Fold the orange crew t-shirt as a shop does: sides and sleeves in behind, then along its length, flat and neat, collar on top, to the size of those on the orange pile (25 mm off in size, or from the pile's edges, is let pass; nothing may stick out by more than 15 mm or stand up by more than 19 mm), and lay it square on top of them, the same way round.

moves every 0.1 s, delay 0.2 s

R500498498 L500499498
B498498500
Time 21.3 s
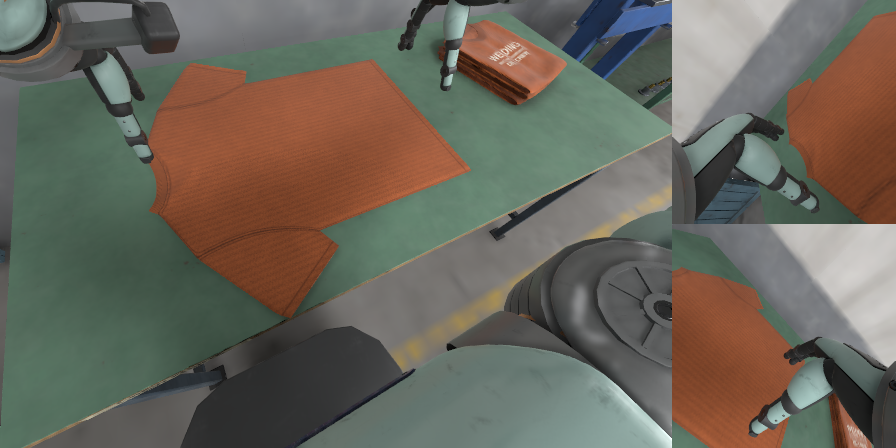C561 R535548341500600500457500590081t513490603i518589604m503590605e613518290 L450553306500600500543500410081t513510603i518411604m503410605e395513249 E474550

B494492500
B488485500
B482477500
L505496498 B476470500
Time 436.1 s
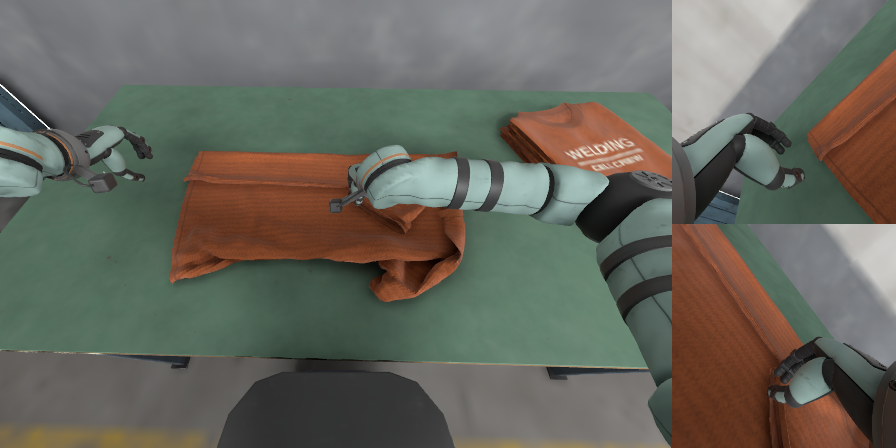C558 R509611335499600504483495598013t512527604i518552605m503552605e587565294 L411585333500596526500526404032t512483604i518438605m503438605e368529241 E500545

R490499493
R491499493
R493499493
R494498494
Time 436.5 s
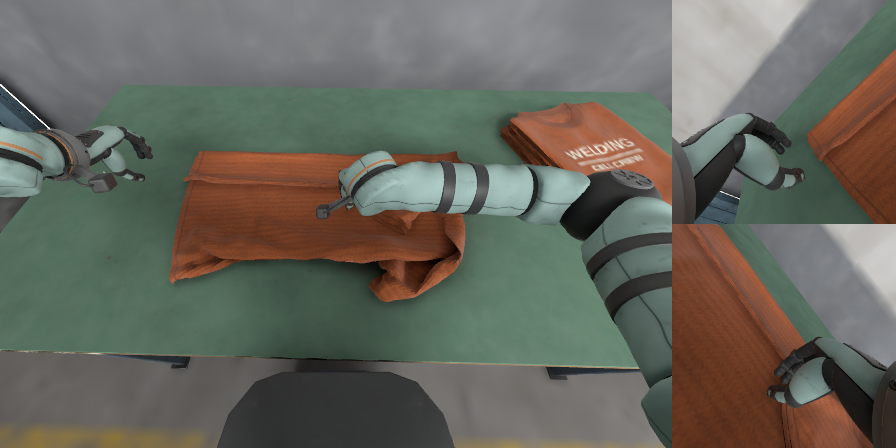C558 R504611332499600505483495598013t512527604i518552605m503552605e583566295 L411585333500596526500526404032t512483604i518438605m503438605e368529241 E500545

R495496494
R495494494
R495491495
R495489496
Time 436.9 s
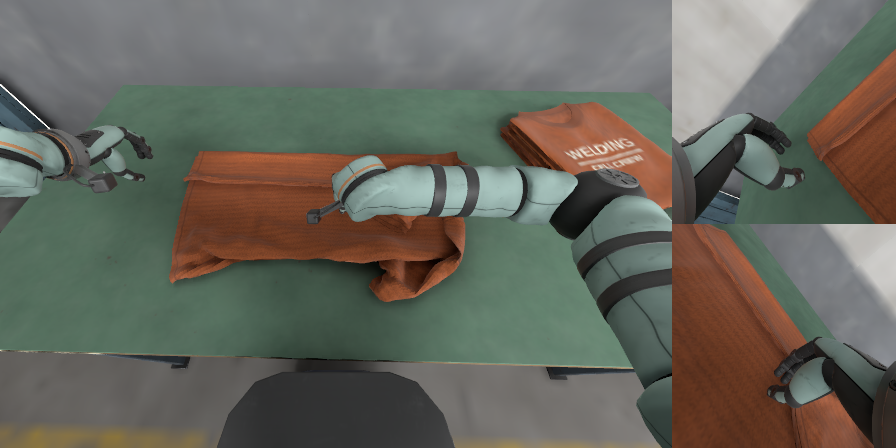C558 R501611330499600504483496598013t512527604i518552605m503552605e580565296 L411585333500596526500526404032t512483604i518438605m503438605e368529241 E500545

R496487495
R498486495
R499486495
R501484494t500499500m500501500
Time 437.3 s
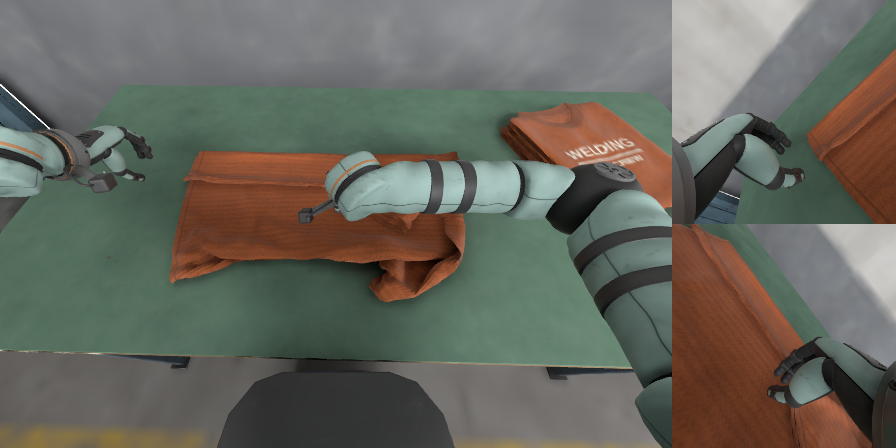C558 R499606328499600504483495598013t512527604i518552605m503552605e579563297 L411585333500596526500526404032t512483604i518438605m503438605e368529241 E500545

R505481492501501501500
R509477491501502501500i500501500m500502500
R514474489501502500500t500499500m500501500
R518472488501502500500t500499500i500502500m500501500
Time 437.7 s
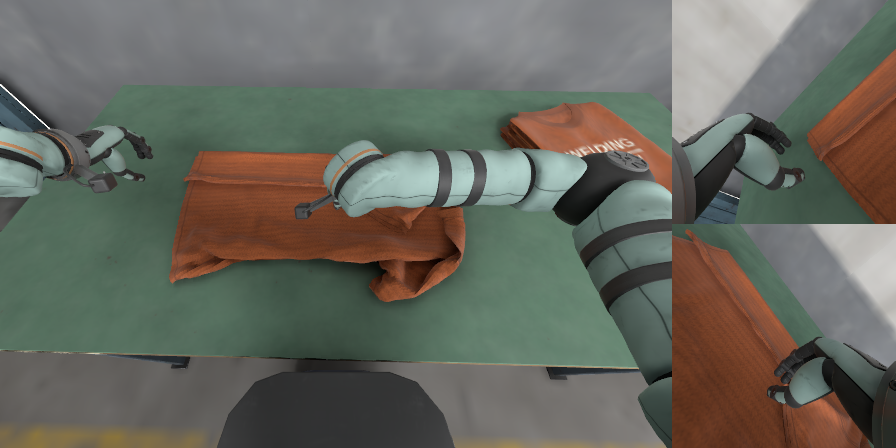C558 R500599326498600505484494599014t512526604i518552605m503553605e581558298 L411585333500596526500526404032t512483604i518438605m503438605e368529241 E500545

R520470489501503500500m500501500
R520471489t500498500
R519474490500502500500i500501500m500501500
R516479492501503500500i500501500m500502500
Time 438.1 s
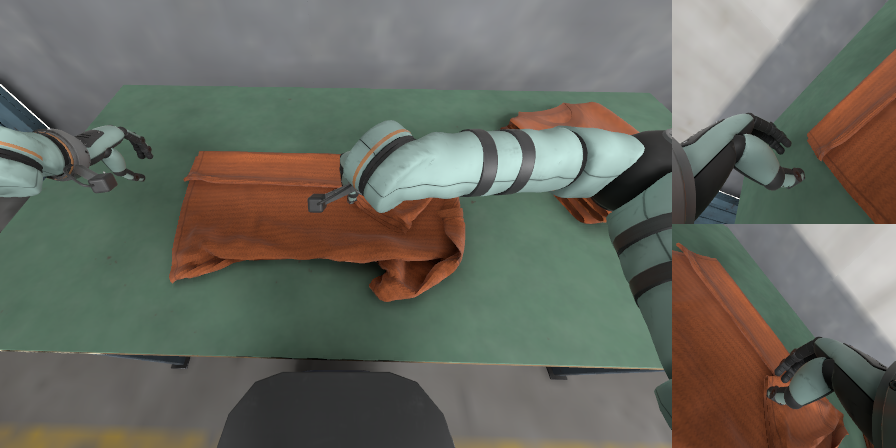C558 R508587321498600507487493599017t512525604i518554605m503554605e587548296 L411585333500596526500526404032t512483604i518438605m503438605e368529241 E500545

R511485494501503500500i500501500
R507491496m500501500
R503495498
hold
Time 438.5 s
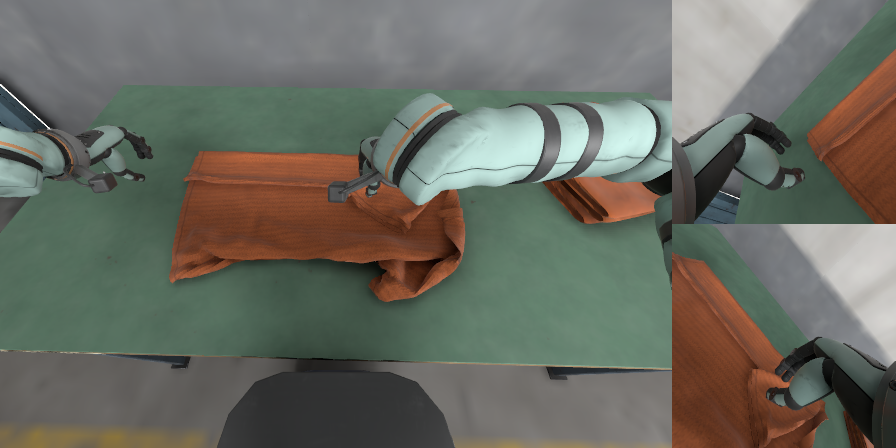C558 R513580318498600509491491599019t512524604i518555605m503556605e591542295 L411585333500596526500526404032t512483604i518438605m503438605e368529241 E500545

hold
hold
B496500500
B486502500
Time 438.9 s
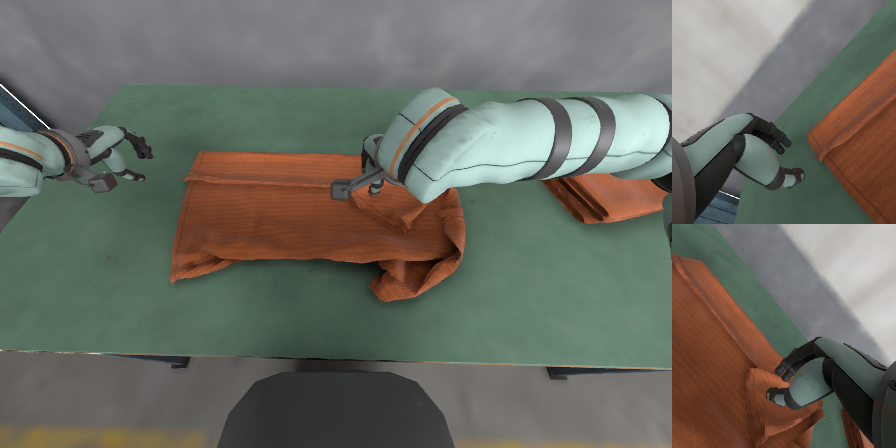C558 R514579318498600508491492599019t512524604i518555605m503556605e591542295 L411585333500596526500526404032t512483604i518438605m503438605e368529241 E500545

B472503500
B459504501
B449506501
B444507501
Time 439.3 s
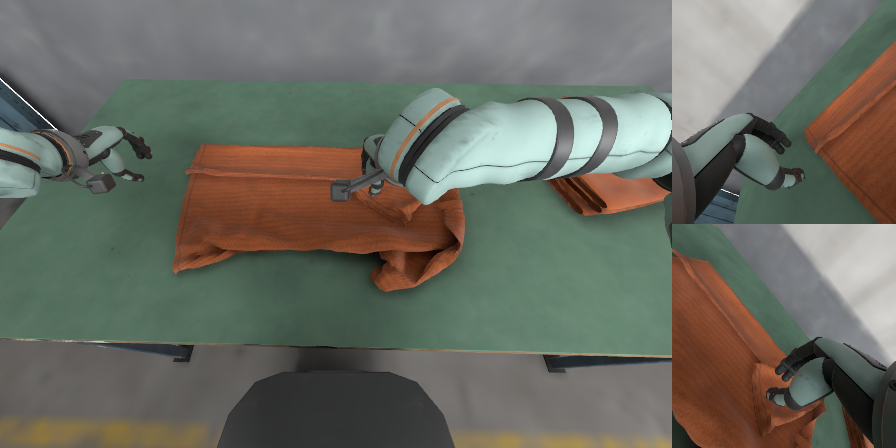C559 R514579317498600508491492599019t512524604i518555605m503556605e591541292 L411585332500597526500526403032t512483604i518438605m503438605e368528238 E500545

B443506500
B447505500
B456505501
B467504501
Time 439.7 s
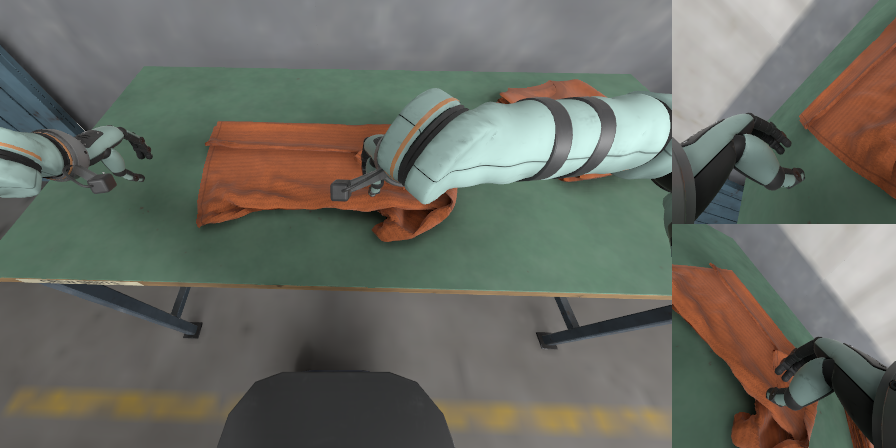C558 R514579319499600509491491599019t512524604i518555605m503556605e592542296 L411584334500596527500527404032t512483604i518438605m503438605e369529242 E500545

B481502500
hold
hold
hold
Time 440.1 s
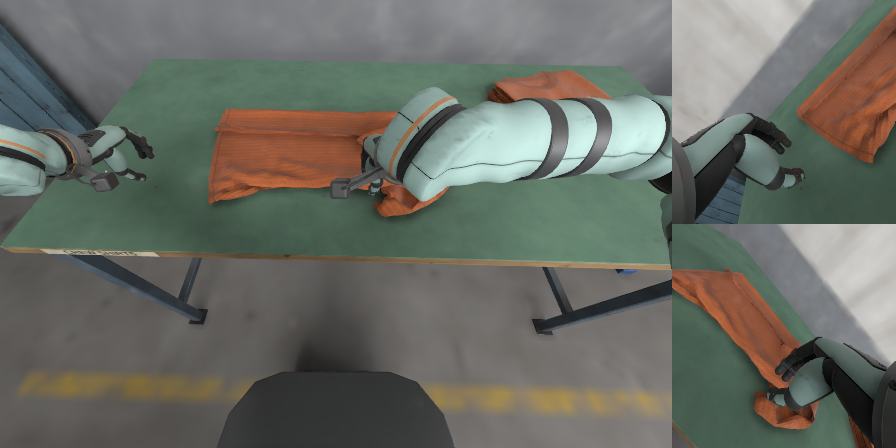C558 R514579319499600509491491599019t512524604i518555605m503556605e592543297 L411585334500596527500527404032t512483604i518438605m503438605e369530243 E500545

hold
hold
hold
hold
